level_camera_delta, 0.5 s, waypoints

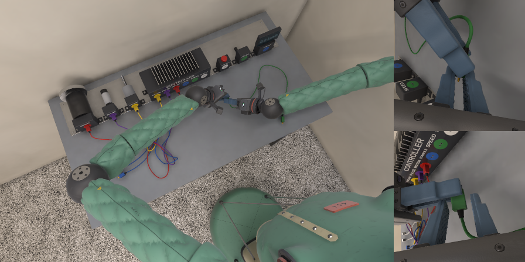R 155 1058 443, -76 53 38, 64 70 31, 31. L 138 1058 462, 64 70 30, -63 71 -31, 12. Base. Camera 1141, 1 96 27, 100 -1 0

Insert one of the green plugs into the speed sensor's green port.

R500500500500500500469 L500500500500500500516 B500500500
